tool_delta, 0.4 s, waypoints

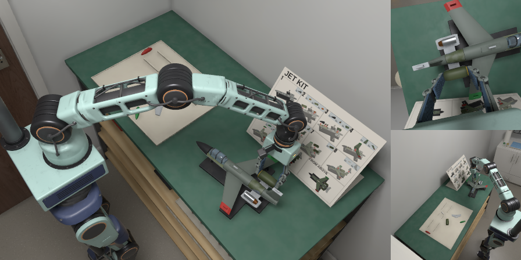R 254 1109 643, -9 99 -10, -73 0 68, 67. Base. Camera 1203, 0 80 60, 100 0 0

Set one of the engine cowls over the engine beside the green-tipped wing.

R499500504500500500498
